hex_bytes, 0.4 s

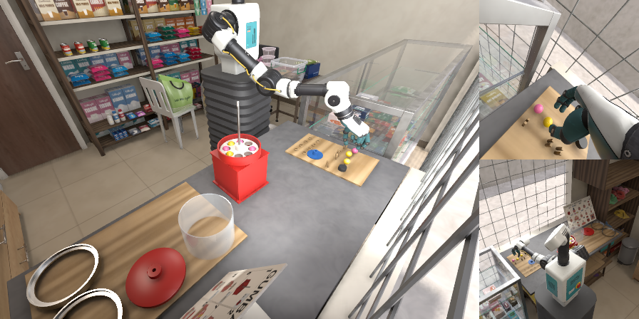R 458 511 753, 5 100 7, 84 0 -55, 33, tips 15 23 124, 24 71 125, 7 70 125, -10 40 66, -21 39 59. Base. Camera 584, -2 61 79, 100 3 0

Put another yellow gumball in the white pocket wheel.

7F37FC8FB800800800A9B800800800800800800800800800800800800800800800800800800
